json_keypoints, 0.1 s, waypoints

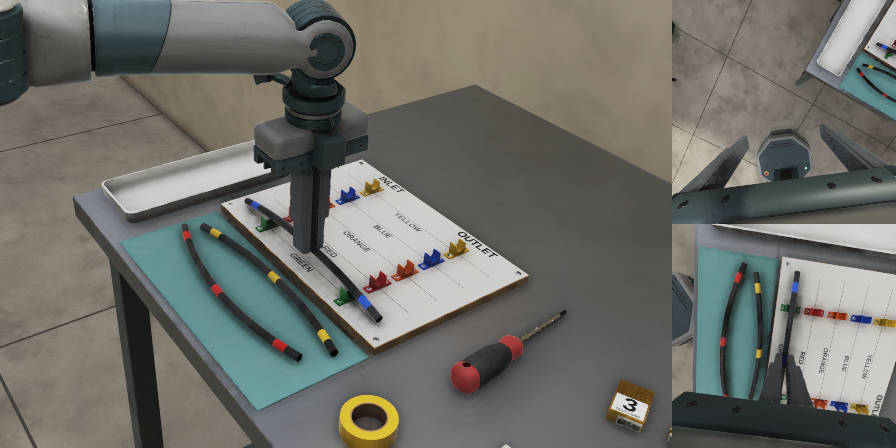R 718 -555 46, 0 0 -100, 80 -61 0, 8. L 616 -84 267, 0 0 -100, 0 -100 0, 128. Camera -42 -796 600, 80 22 -55, 29 -95 5
{"right": {"points": [717.5, -555.1, 165.8, 706.3, -546.2, 45.8, 728.9, -563.4, 45.8]}, "left": {"points": [616.4, -84.5, 387.2, 616.2, -158.3, 267.0, 616.1, -10.3, 267.3]}}

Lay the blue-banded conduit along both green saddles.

{"right": {"points": [717.1, -554.4, 152.9, 706.9, -547.2, 32.8, 727.2, -563.0, 32.9]}, "left": {"points": [615.9, -84.0, 387.3, 615.8, -157.8, 267.2, 615.7, -9.8, 267.3]}}
